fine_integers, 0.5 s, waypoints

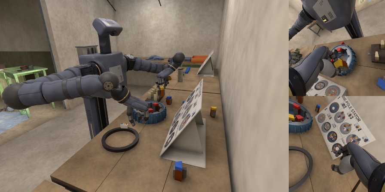R 449 -303 167, 0 0 -100, 70 71 0, 18, tips 15 24 125, 15 70 126, 6 43 74, -10 40 66, -21 39 60. L 381 141 181, -3 -3 -100, 74 67 -4, 10, tips 15 -29 124, 15 -65 125, 7 -44 63, -10 -43 56, -22 -42 51. Base. Camera 741 -792 505, -44 82 -36, 89 46 -4
44949,-30348,16702,-11868,-29082,-73,1797,1474,2362,12452,1539,6999,12556,650,4317,7381,-1002,4045,6576,-2124,3879,5977,38106,14070,18127,-12646,-28633,644,1021,1510,-2944,12388,1546,-6481,12491,690,-4450,6276,-1041,-4324,5565,-2179,-4158,5115,0,0,0

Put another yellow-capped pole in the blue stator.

44909,-30366,16664,-11836,-29092,-85,1835,1495,2382,12456,1532,7039,12556,646,4328,7403,-1006,4056,6551,-2096,3870,5975,32945,10276,17825,-21742,-22187,504,0,1696,-4779,11805,1791,-4729,11921,692,-4458,6277,-1065,-4361,5533,-2134,-4152,5118,-3,2,2
